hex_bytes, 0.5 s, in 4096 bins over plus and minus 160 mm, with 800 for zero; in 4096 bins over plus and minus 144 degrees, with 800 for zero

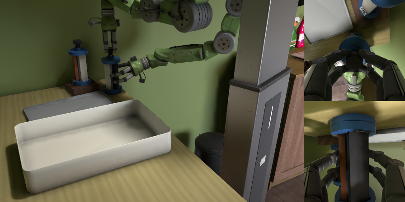R -188 500 1362, -93 31 -22, 23 0 -97, 46, tips 19 -32 146, 18 30 146, -18 32 146, -18 -31 146. L -195 367 1361, 0 100 -1, -21 1 98, 15, tips 19 16 145, 18 -15 145, -18 -15 145, -18 15 145. Base. Camera 580, 0 42 91, 100 0 0

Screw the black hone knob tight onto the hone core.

800800800800800800C068008008008008008008008008008008008007F97FE8027FD800B45FFF80B8588267F375A8407F375A8417F38B284B800800800
